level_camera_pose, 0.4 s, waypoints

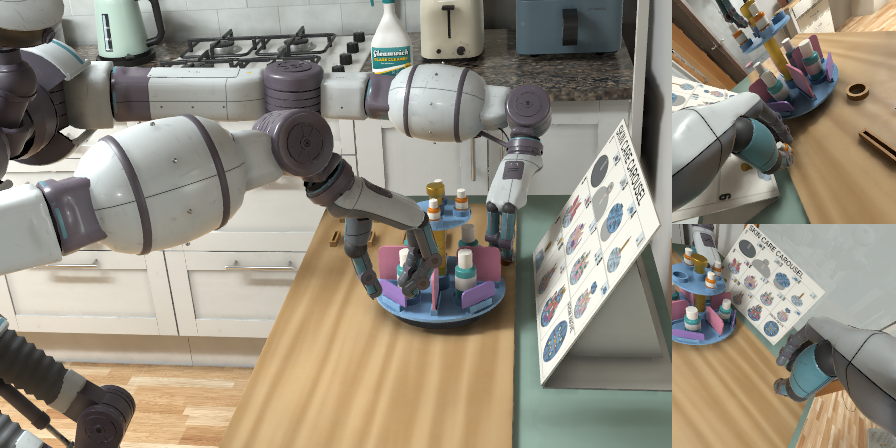R 23 607 1097, 0 100 0, 99 0 15, 24, tips 21 36 154, 34 79 154, 9 80 154. L 242 781 1506, -2 100 -5, 33 5 94, 13, tips 22 -41 154, 34 -74 155, 9 -75 155. Base. Camera 821, -4 42 90, 100 8 0
R506652524500600500599500515024t500500500i500500500m500500500 L560695627498600495533505594013t500500500i500500500m500500500 B500500500

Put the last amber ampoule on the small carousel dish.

R506652524500600500599500515023i500499500 L560695627498600495533505594000t500493498i499504499m499504499
